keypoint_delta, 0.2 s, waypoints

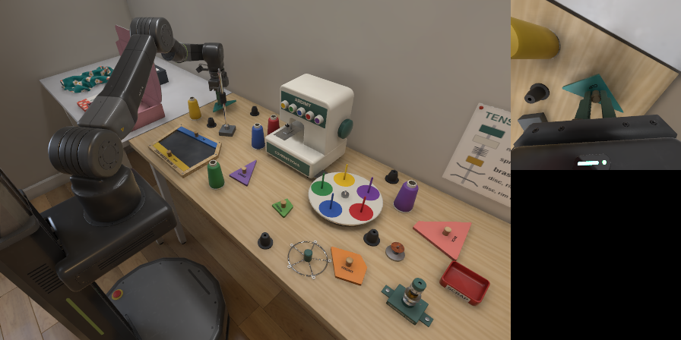R -196 656 1257, 1 100 0, 29 0 96, 17. Base. Camera 709, -3 66 75, 100 5 0

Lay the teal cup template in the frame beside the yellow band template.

R493457472505500516493500484
